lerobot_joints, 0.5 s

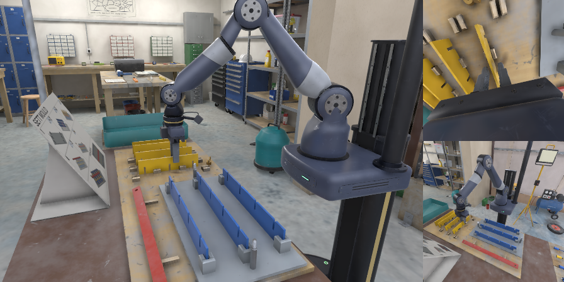R joints 20 50 80 0 50 -24, 529 -169 58, 0 0 -100, -7 100 0, 22. Torso joints 531. Base. Camera 664 752 434, -26 -91 -32, -96 28 1
{"j1.pos": 19.7, "j2.pos": 50.4, "j3.pos": 80.0, "j4.pos": -0.2, "j5.pos": 49.6, "j6.pos": -23.7, "grip.pos": 20, "t1.pos": 531.4, "forward.pos": 0.0, "left.pos": 0.0, "turn_left.pos": 0.0}

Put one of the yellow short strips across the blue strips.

{"j1.pos": 19.7, "j2.pos": 50.7, "j3.pos": 79.9, "j4.pos": -0.3, "j5.pos": 49.3, "j6.pos": -23.7, "grip.pos": 0, "t1.pos": 531.4, "forward.pos": -0.1, "left.pos": 0.1, "turn_left.pos": 0.0}
